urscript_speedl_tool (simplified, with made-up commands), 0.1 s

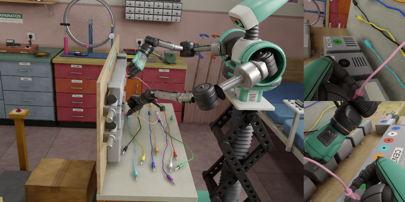R -93 464 1558, -65 74 16, 5 26 -96, 1, tips 17 35 124, 17 58 126, 7 45 63, -10 43 56, -22 41 51. L -88 663 1501, -67 74 -3, 4 -1 -100, 2, tips 17 -35 124, 16 -58 125, 7 -45 63, -10 -43 56, -22 -41 51. Base. Camera 1590, 2 36 93, 100 -6 0

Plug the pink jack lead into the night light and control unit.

right: speedl(in_tool([-0.016, 0.000, 0.003, 0.00, 0.00, 0.00]), a=5)
right: rq_move(255)
right: set_thumb([0.009, 0.029, -0.020])
right: set_index([0.005, -0.023, -0.022])
right: set_middle([0.000, 0.000, 0.000])
right: set_ring([0.000, 0.000, 0.000])
right: set_little([0.000, 0.000, 0.000])
left: speedl(in_tool([-0.007, -0.004, -0.004, 0.00, 0.00, 0.00]), a=5)
left: rq_move(255)
left: set_thumb([0.005, -0.028, -0.030])
left: set_index([0.012, 0.026, -0.031])
left: set_middle([0.001, -0.009, -0.015])
left: set_ring([0.000, 0.000, 0.000])
left: set_little([0.000, 0.000, 0.000])
set_base([-0.004, 0.000, 0.00])
